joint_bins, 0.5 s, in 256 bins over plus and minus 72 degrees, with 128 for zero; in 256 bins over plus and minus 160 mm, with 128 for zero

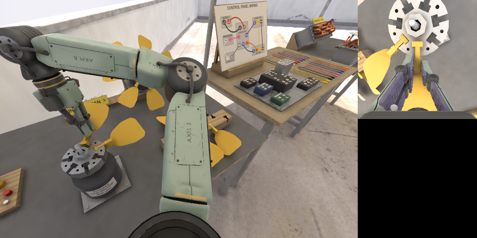R joints 13 110 -75 97 -61 110 91, 574 272 218, -11 -14 -98, 0 99 -14, 13. Torso joints 603. Base. Camera 238 -6 558, 72 -5 -69, -7 -100 0

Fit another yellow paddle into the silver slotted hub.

131 126 125 124 135 124 120 15 128 128 128 128
